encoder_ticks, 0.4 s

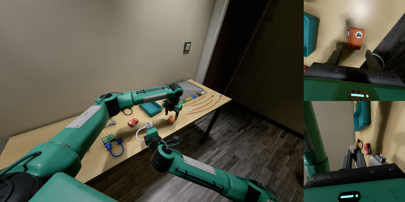R joints 45 9 -79 118 -16 -71 140, 494 172 139, 80 55 -25, -8 -31 -95, 14. L joints 77 20 -79 75 76 -93 33, 684 81 70, 0 1 -100, -35 -94 -1, 64. Torso joints 592. Camera 138 30 598, 75 27 -60, 34 -94 0
2562,2150,1145,3395,1867,1241,3636,14,2923,2271,1145,2898,2913,993,2428,64,592

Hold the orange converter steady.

2562,2150,1145,3395,1867,1241,3636,0,2893,2267,1135,2883,2891,1022,2419,64,592
